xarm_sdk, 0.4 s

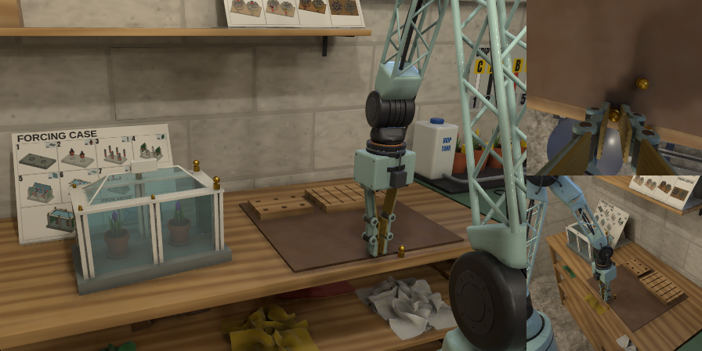R 323 -356 35, 0 0 -100, -56 -83 0, 16. Camera 74 658 550, 47 -83 -32, -87 -49 1
arm.set_servo_cartesian([323.1, -356.5, 35.4, 179.9, 0.1, -34.2])
arm.set_gripper_position(76)

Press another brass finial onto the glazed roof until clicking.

arm.set_servo_cartesian([324.5, -356.1, 46.3, 179.9, 0.0, -34.2])
arm.set_gripper_position(2)
